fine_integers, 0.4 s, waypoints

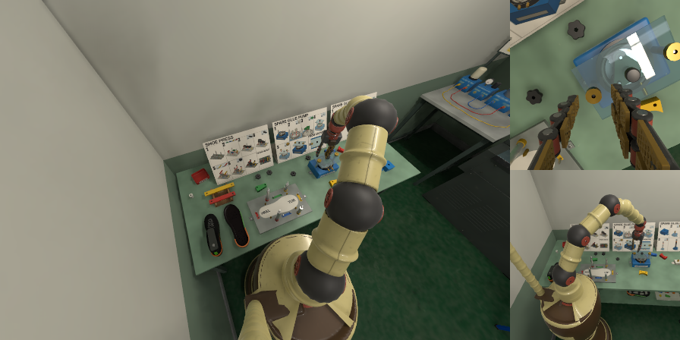R 625 -353 189, -1 -1 -100, -26 -97 1, 42. Base. Camera 50 173 1014, 54 -10 -84, -18 -98 0
62513,-35292,18853,31055,-4087,-72,4231,0,0,0

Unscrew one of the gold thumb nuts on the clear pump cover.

61923,-34744,14687,31056,-4088,54,4231,19,-4,-1
